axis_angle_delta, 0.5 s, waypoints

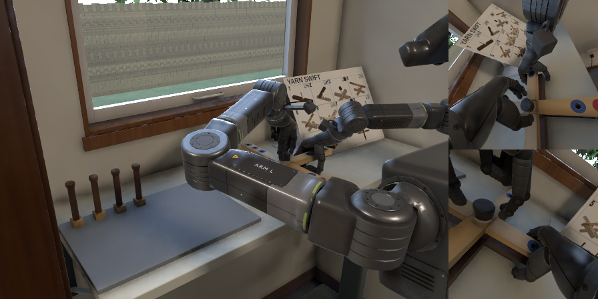R 539 -118 899, -1 18 -98, 99 10 0, 58, tips 15 10 124, 21 83 125, 4 83 125, -12 83 122, -27 86 109. L 531 -12 983, 0 0 -100, -50 86 0, 45, tips 15 -17 125, 24 -76 126, 6 -77 125, -10 -41 63, -21 -39 59. Base. Camera -246 672 1406, 79 -48 -37, -52 -85 -1

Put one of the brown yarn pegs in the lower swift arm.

right position: 0.0 -0.1 3.0; rotation: 0.96 -0.28 -0.01 0.1; gripper: 5.8; thumb: 0.0 0.0 0.0; index: 0.0 0.1 0.0; middle: 0.0 0.1 0.0; ring: 0.0 0.0 0.0; little: 0.0 0.0 0.0
left position: 1.1 8.3 4.1; rotation: 0.01 0.00 1.00 13.0; gripper: 2.7; thumb: 0.0 -1.5 -0.2; index: 0.0 0.9 -0.1; middle: 0.0 0.8 -0.1; ring: 0.0 0.0 0.2; little: 0.1 0.0 0.0
base: 0.0 0.0 0.0
